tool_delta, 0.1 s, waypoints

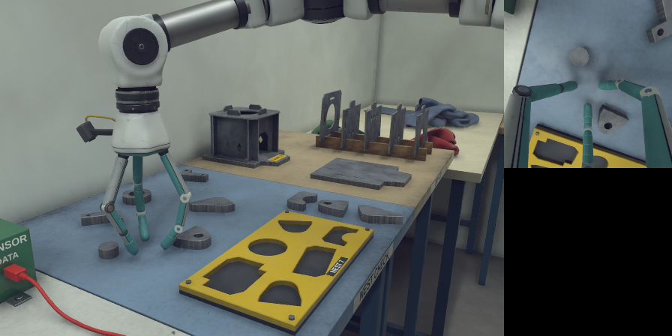R -160 304 632, 0 100 0, 60 0 80, 40, tips 0 -27 199, 23 14 199, -23 13 199. Base. Camera 1185, 0 28 96, 100 0 0

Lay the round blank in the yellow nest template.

R508493482501500500501t500500500i501500500m500499501 B500500500
